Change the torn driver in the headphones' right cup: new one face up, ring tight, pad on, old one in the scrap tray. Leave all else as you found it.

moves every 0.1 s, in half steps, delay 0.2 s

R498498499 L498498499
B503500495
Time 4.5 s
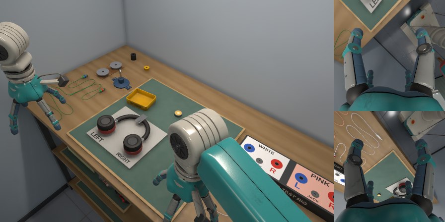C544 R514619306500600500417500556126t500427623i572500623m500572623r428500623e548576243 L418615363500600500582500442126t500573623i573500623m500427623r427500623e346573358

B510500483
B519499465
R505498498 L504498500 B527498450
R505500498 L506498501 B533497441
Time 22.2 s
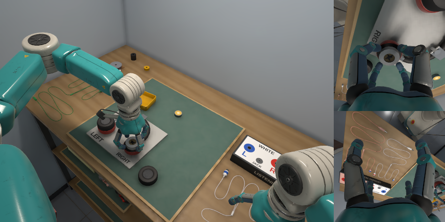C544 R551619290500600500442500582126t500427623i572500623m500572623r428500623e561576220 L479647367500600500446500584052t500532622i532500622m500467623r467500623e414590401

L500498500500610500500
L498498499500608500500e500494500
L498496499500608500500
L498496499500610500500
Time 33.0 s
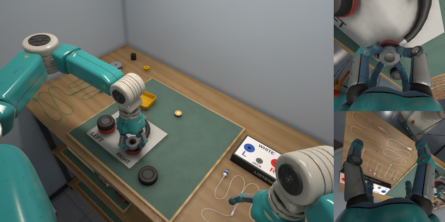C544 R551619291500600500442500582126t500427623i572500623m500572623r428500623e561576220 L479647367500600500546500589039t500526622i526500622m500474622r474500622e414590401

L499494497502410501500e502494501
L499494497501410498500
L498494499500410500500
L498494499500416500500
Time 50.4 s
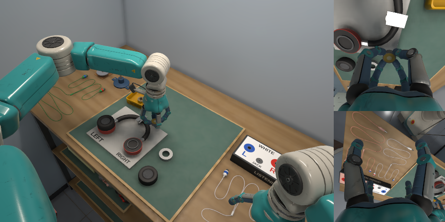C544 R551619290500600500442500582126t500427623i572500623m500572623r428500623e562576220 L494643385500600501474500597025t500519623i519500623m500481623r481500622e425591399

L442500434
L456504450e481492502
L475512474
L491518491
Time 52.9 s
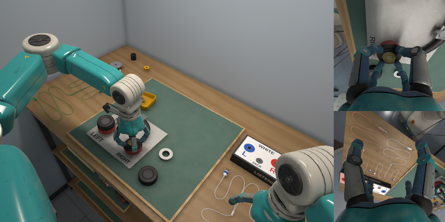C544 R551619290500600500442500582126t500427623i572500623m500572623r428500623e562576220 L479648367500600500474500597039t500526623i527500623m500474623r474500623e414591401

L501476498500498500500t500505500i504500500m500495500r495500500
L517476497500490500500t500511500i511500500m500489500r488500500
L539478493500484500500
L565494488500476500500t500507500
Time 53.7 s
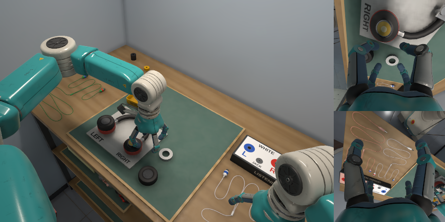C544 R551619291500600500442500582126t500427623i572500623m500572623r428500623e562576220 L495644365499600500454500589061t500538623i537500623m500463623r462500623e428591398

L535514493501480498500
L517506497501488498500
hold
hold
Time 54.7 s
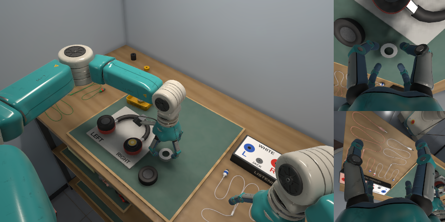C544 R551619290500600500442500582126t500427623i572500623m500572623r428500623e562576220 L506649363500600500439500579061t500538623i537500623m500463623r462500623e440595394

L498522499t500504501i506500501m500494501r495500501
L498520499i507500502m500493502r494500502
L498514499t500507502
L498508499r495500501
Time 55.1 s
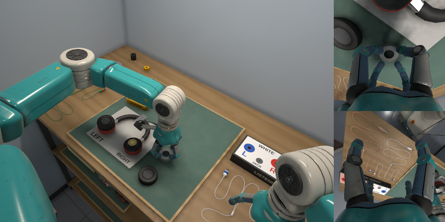C544 R551619290500600500442500582126t500427623i572500623m500572623r428500623e562576220 L506653363500600500439500579040t500528621i525500620m500475620r474500621e440597394

L499504497
hold
hold
Lt500496500i496500500m500504500r504500500
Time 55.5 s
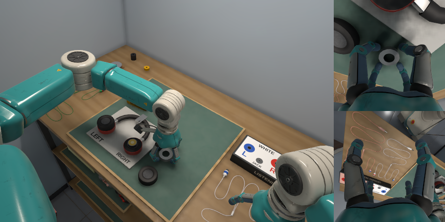C544 R551619290500600500442500582126t500427623i572500623m500572623r428500623e562576220 L506657363500600500439500579056t500535623i535500623m500466623r465500623e440599393

Lt500488500i488500500m500512500r512500500
Lt500488500i488500500m500512500
Lt500496500i497500500m500503500r504500500
Lt500494497i490500496m500511496r510500496
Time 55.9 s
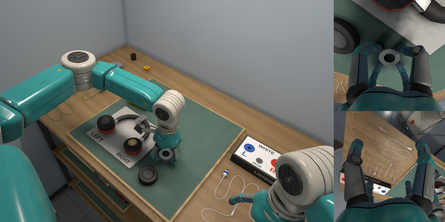C544 R551619290500600500442500582126t500427623i572500623m500572623r428500623e562576220 L506657363500600500439500579044t500528623i529500623m500471623r471500623e440599393

Lt500485493i478500490m500523489r522500490
Lt500477488i468500482m500532481r531500482
Lt500478489i470500483m500531483r530500484
hold
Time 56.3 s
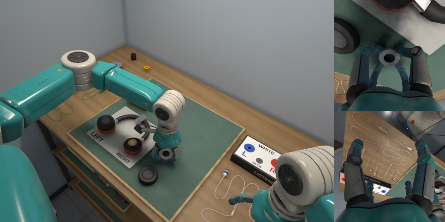C544 R551619290500600500442500582126t500427623i572500623m500572623r428500623e562576220 L506657363500600500439500579041t500527623i527500623m500473623r473500623e440599393

Lt500479490i471500484r529500485
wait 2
L498490499
L498484499
L500478500
L497472501
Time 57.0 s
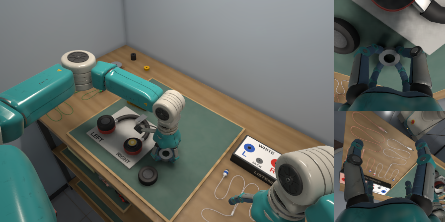C544 R551619291500600500442500582126t500427623i572500623m500572623r428500623e562576220 L506656363500600500439500579039t500526623i526500622m500474622r474500622e440599394

L486464502
L470458502
L447458507
L427462510
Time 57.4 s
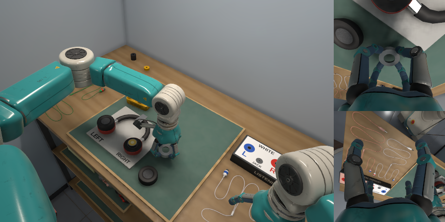C544 R551619290500600500442500582126t500427623i572500623m500572623r428500623e562576220 L505651363500600500439500579039t500526623i526500622m500474622r474500622e439596394

L415470513499500502500
L415478513
L427490510e434480511
L445502506
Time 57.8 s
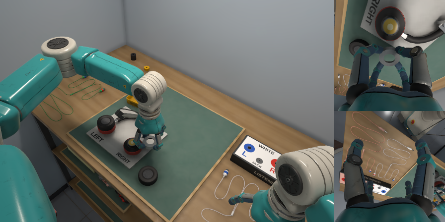C544 R551619290500600500442500582126t500427623i572500623m500572623r428500623e562576220 L491643366500600500439500579039t500526623i526500622m500474622r474500622e426591399

L470514502
L490520502
L500518500
L501514498
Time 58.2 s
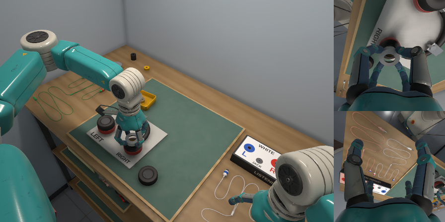C544 R551619290500600500442500582126t500427623i572500623m500572623r428500623e562576220 L479644367500600500439500579039t500526623i526500622m500474622r474500622e414588401

L498510499
L498506499
hold
L498500499
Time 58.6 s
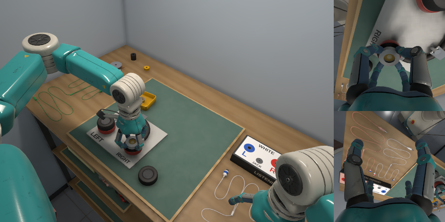C544 R551619290500600500442500582126t500427623i572500623m500572623r428500623e562576220 L479647367500600500439500579039t500526623i526500622m500474622r474500622e414590401

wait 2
L498500499500544500500
L498500499500590500500
L498500499500606500500
L498500499500608500500
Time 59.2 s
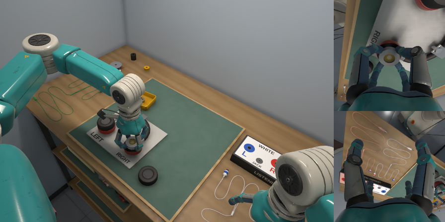C544 R551619290500600500442500582126t500427623i572500623m500572623r428500623e561576220 L479648367500600500442500582039t500526622i526500622m500474622r474500622e414591401

L498500499500610500500
L498500499500610500500e503498499
L498500499500610500500
L499500497500608500500
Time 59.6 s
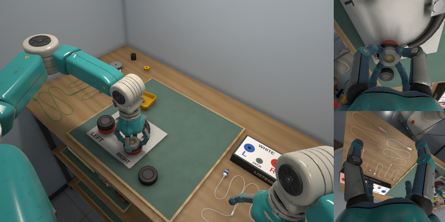C544 R551619290500600500442500582126t500427623i572500623m500572623r428500623e561576220 L479648367500600500527500596039t500526622i526500622m500474622r474500622e414591401

L499500497500608500500
L498500499500610500500
L498500499500610500500
L499500497500610500500
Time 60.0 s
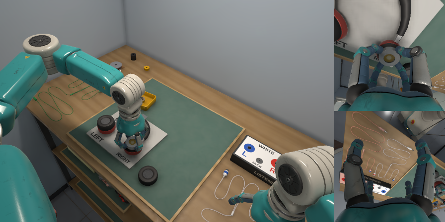C544 R551619290500600500442500582126t500427623i572500623m500572623r428500623e562576220 L479648367500600500588500547039t500526623i526500622m500474622r474500622e415591401

L499500497499608502500e499498502
L498500499499608502500
L498500499500608500500
L496500498498610499500
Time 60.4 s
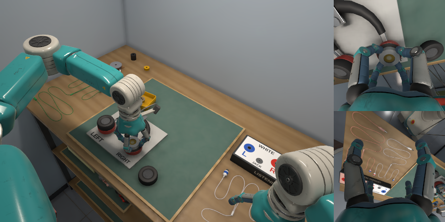C544 R551619291500600500442500582126t500427623i572500623m500572623r428500623e562576220 L479648367500600500595500468039t500526622i526500622m500474622r474500622e415591401

L496500498500610500500
L498500499500608500500e500498500
L496500498500608500500
L496500498500610500500
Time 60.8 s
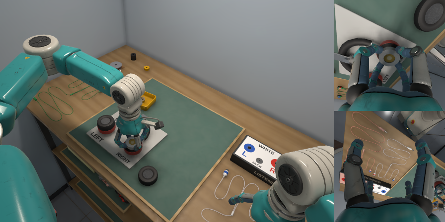C544 R551619290500600500442500582126t500427623i572500623m500572623r428500623e561576220 L479648367500600500541500409039t500526622i526500622m500474622r474500622e414592401

L498500499500610500500
L498500499500608500500
L496500498500606500500
L498500499500608500500e500496500
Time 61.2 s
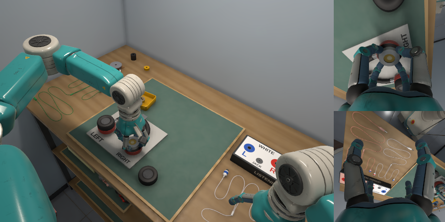C544 R551619290500600500442500582126t500427623i572500623m500572623r428500623e561576220 L479648367500600500462500408039t500526622i526500622m500474622r474500622e414592401

L498500499500610500500
L498500499500608500500
L498500499500608500500
L498500499500600500500t500484493i477500490m500523490r523500490
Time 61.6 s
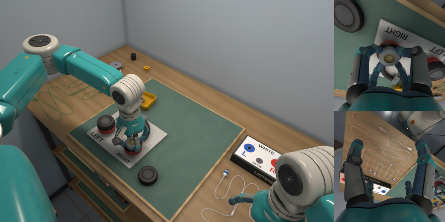C544 R551619290500600500442500582126t500427623i572500623m500572623r428500623e562576220 L479648367500600500407500464039t500526622i526500622m500474622r474500622e414591401

L498500499500564500500t500494498i492500497m500509497r508500497
Lt500501500i501500500m500499500r499500500
Lt500502500i502500500m500498500r498500500
Lt500503500i503500500m500497500r497500500
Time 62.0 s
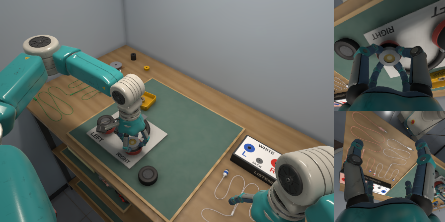C544 R551619290500600500442500582126t500427623i572500623m500572623r428500623e562576220 L479648367500600500405500530040t500526623i527500622m500473623r473500622e414592401

Lt500504500i503500500m500497500r497500500
Li503500500m500497500r497500500
Li503500500
L498496499500492500500t500502500m500498500r498500500
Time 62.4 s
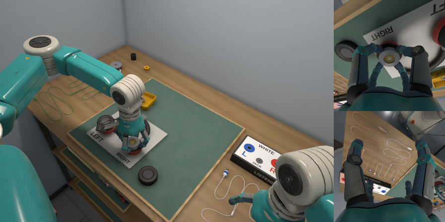C544 R551619290500600500442500582126t500427623i572500623m500572623r428500623e562576220 L479648367500600500405500531046t500529623i529500623m500470623r470500622e414592401

L498496499500454500500i502500500
L498496499500414500500
L498498499500396500500m500499500e497494501
L499498497500392500500
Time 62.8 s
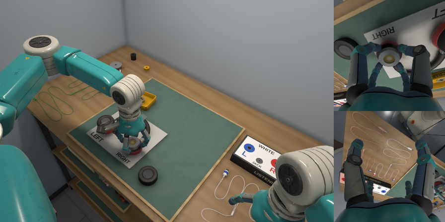C544 R551619290500600500442500582126t500427623i572500623m500572623r428500623e562576220 L479648367500600500401500517052t500533623i532500623m500467623r468500623e414592401

L501496498500392500500
L498496499500392500500
L498496499500392500500
L498496499502392501500
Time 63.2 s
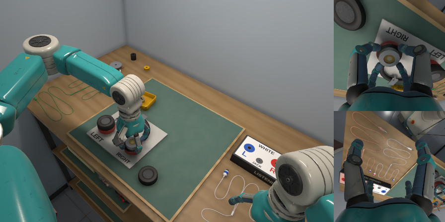C544 R551619290500600500442500582126t500427623i572500623m500572623r428500623e562576220 L479648367500600500419500441053t500533623i533500623m500467623r467500623e414592401

L500498500502390501500
L500498500500390500500e497494501
L498496499500392500500
L498496499500392500500
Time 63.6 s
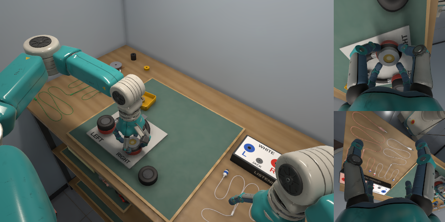C544 R551619290500600500442500582126t500427623i572500623m500572623r428500623e562576220 L479648367500600500489500401053t500533623i533500623m500467623r467500623e415592401

L499498497500392500500
L498498499500392500500
L498496499500392500500
L498496499502390501500
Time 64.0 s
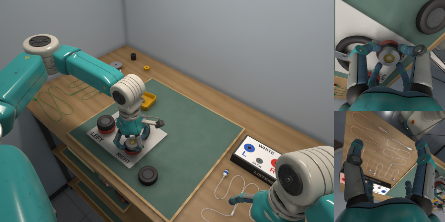C544 R551619290500600500442500582126t500427623i572500623m500572623r428500623e562576220 L479648367500600500565500424053t500533623i533500623m500467623r467500623e414591401

L500496500502392501500e505494498
L500496500501392498500
L498496499501390498500
L496498498500392500500
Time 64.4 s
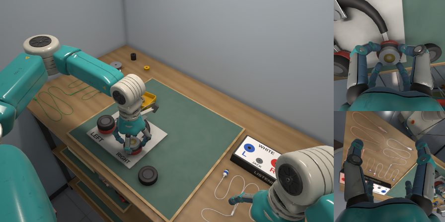C544 R551619291500600500442500582126t500427623i572500623m500572623r428500623e561576220 L479648367499600500600501496053t500533623i533500623m500467623r467500623e415591401

L499498497500392500500
L499498497500390500500e505494498
L498496499500392500500
L500496500500392500500
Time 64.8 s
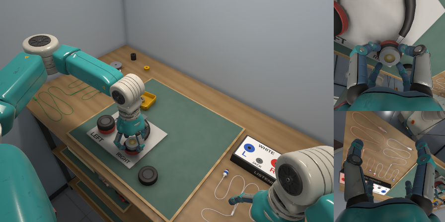C544 R551620290500600500442500582126t500427623i572500623m500572623r428500623e561576220 L479648367500600500571500571053t500533623i533500623m500467623r467500623e414591401

L500496500500392500500
L498496499500392500500
L498498499500390500500
L498498499500398500500
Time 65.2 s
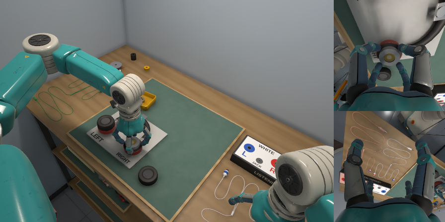C544 R551619291500600500442500582126t500427623i572500623m500572623r428500623e562576220 L479648367500600500497500600053t500533623i533500623m500467623r467500623e414591401

L498498499500438500500
L498496499500478500500
hold
Lt500497500i497500500m500504500r503500500
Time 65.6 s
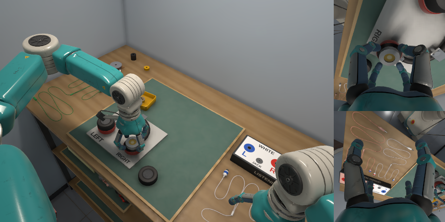C544 R551619290500600500442500582126t500427623i572500623m500572623r428500623e561576220 L479648367500600500435500576053t500533623i533500623m500467623r467500623e414591401

Lt500489500i489500500m500511500r511500500
Lt500489500m500511500
Lt500498499i496500499m500504499r503500499
Lt500491496i487500494m500515494r514500494
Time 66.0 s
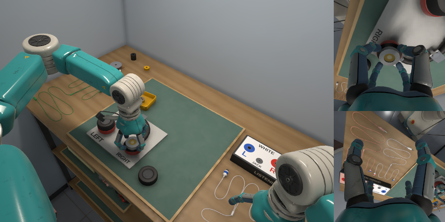C544 R551619290500600500442500582126t500427623i572500623m500572623r428500623e561576220 L479648367500600500433500574046t500530623i530500623m500470623r470500623e414591401

Lt500483491i475500487m500526486r526500487
Lt500479490i471500485m500530484r530500484
hold
hold
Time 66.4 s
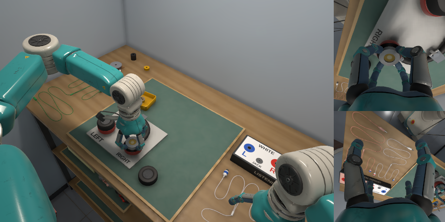C544 R551619291500600500442500582126t500427623i572500623m500572623r428500623e562576220 L479648367500600500433500574039t500526622i526500622m500474622r473500622e414591401

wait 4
L498494499500546500500e497492501
L498494499500592500500
L498494499500608500500
L499496497500608500500
L499496497500608500500
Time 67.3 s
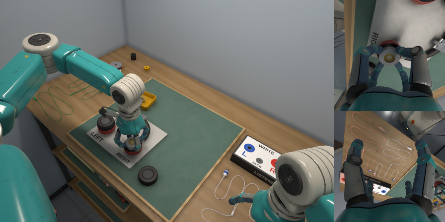C544 R551620291500600500442500582126t500427623i572500623m500572623r428500623e562576220 L479648367500600500462500592039t500526622i526500622m500474622r474500622e414590401

L499494497500610500500
L499494497500610500500e503496499
L499494497500610500500
L499494497498608499500
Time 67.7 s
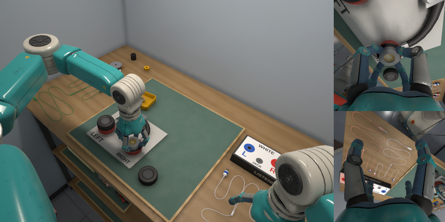C544 R551619291500600500442500582126t500427623i572500623m500572623r428500623e562576220 L479648367500600500542500591039t500526622i526500622m500474622r474500622e415591401

L499496497498608499500
L499496497501608498500
L499494497501610498500
L499494497500610500500
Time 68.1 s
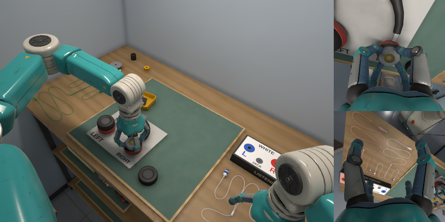C544 R551619291500600500442500582126t500427623i572500623m500572623r428500623e561576220 L479648367500600500595500531039t500526622i526500622m500474622r474500622e414591401

L499496497500608500500e503494499
L499494497500608500500
L497494496500610500500
L497496496500610500500
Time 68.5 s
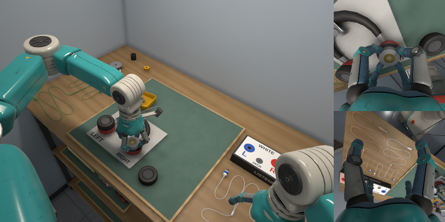C544 R551619291500600500442500582126t500427623i572500623m500572623r428500623e561576220 L479648367500600500592500461039t500526622i526500622m500474622r474500622e415591401

L497494496500610500500
L496494498500608500500
L496496498500608500500
L496494498500610500500
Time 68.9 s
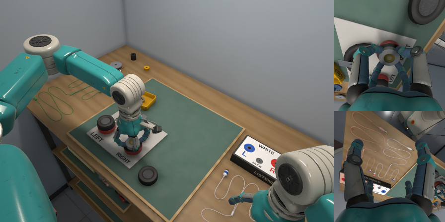C544 R551619291500600500442500582126t500427623i572500623m500572623r428500623e562576220 L479648367500600500534500406039t500526622i526500622m500474622r474500622e415592401

L498494499500610500500e500494500
L498496499500608500500
L496494498500608500500
L498494499500610500500
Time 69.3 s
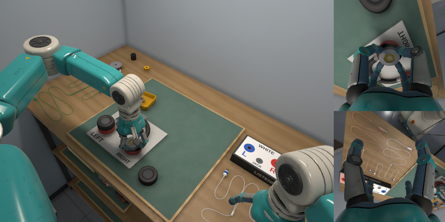C544 R551619291500600500442500582126t500427623i572500623m500572623r428500623e561576220 L479648367500600500454500411039t500526622i526500622m500474622r474500622e414592401

L498496499500610500500
L498494499500608500500
L498494499500602500500t500485494i478501491m499523490r523501490
L498496499500564500500t500495498i492500497m500508497r508500497
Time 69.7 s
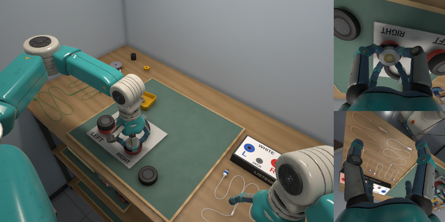C544 R551619291500600500442500582126t500427623i572500623m500572623r428500623e561576220 L479648367500600500401500484039t500526622i526500622m500474622r474500622e414592401

Lt500501500i501500500m500499500r499500500
Lt500502500i502500500m500498500r498500500
L498496499500500500500t500503500i503500500m500497500r497500500
Lt500503500i503500500m500497500r497500500
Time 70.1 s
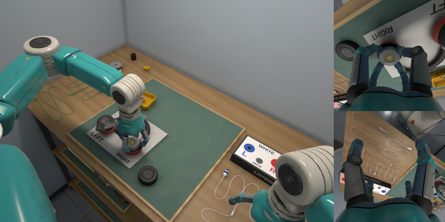C544 R551619290500600500442500582126t500427623i572500623m500572623r428500623e561576220 L479648367500600500405500532041t500527622i527500622m500473623r473500622e414593401

hold
Lt500502500i503500500m500497500r497500500
Lt500502500
Lt500502500i502500500m500498500
L498496499500494500500t500502501r498500501
L498496499500460500500i501500501e497492501
L498498499500422500500
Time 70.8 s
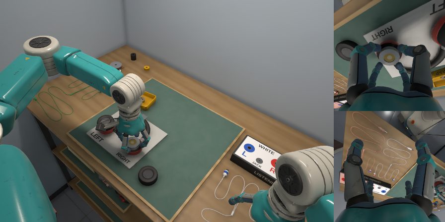C544 R551619290500600500442500582126t500427623i572500623m500572623r428500623e562576220 L479648367500600500405500532052t500532622i532500623m500467623r467500623e414592401

L499498497502406501500
L499498497500404500500
L498496499500404500500
L498496499500404500500
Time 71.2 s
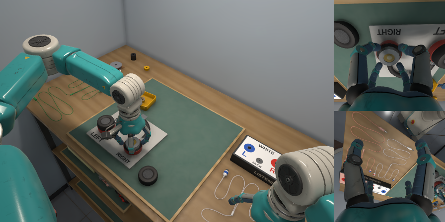C544 R551619290500600500442500582126t500427623i572500623m500572623r428500623e562576220 L479648367500600500401500484054t500534623i534500623m500467623r466500623e414592401

L500498500500404500500
L498498499500402500500e497494501
L498498499500402500500
L499496497500404500500
